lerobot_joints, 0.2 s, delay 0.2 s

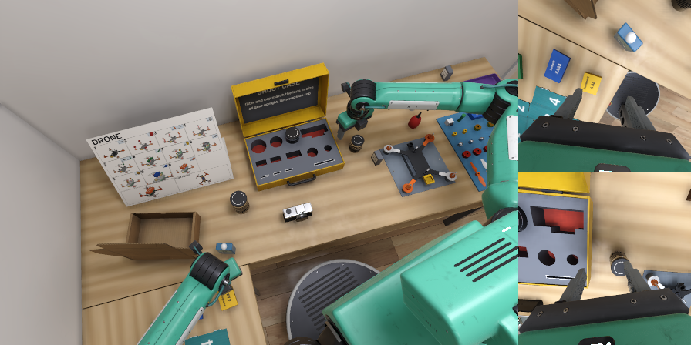R joints 79 52 -89 103 -99 84 -128, 577 -275 118, 1 0 -100, 0 -100 0, 66. L joints 105 82 -118 143 -99 80 -119, 343 336 151, 1 0 -100, 0 -100 0, 77. Torso joints 654. Base. Camera 189 226 1097, 39 -14 -91, -49 -87 -8
{"right_j1.pos": 79.2, "right_j2.pos": 51.9, "right_j3.pos": -88.7, "right_j4.pos": 103.5, "right_j5.pos": -98.9, "right_j6.pos": 84.1, "right_j7.pos": -127.9, "right_grip.pos": 60, "left_j1.pos": 105.3, "left_j2.pos": 82.1, "left_j3.pos": -117.9, "left_j4.pos": 142.5, "left_j5.pos": -99.3, "left_j6.pos": 80.2, "left_j7.pos": -119.4, "left_grip.pos": 70, "t1.pos": 654.2, "forward.pos": 0.0, "left.pos": 0.0, "turn_left.pos": 0.0}

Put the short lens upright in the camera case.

{"right_j1.pos": 75.9, "right_j2.pos": 57.0, "right_j3.pos": -89.7, "right_j4.pos": 106.0, "right_j5.pos": -100.9, "right_j6.pos": 80.9, "right_j7.pos": -130.1, "right_grip.pos": 60, "left_j1.pos": 105.2, "left_j2.pos": 82.0, "left_j3.pos": -118.0, "left_j4.pos": 142.4, "left_j5.pos": -99.3, "left_j6.pos": 80.2, "left_j7.pos": -119.4, "left_grip.pos": 70, "t1.pos": 654.3, "forward.pos": 0.0, "left.pos": 0.0, "turn_left.pos": 0.0}
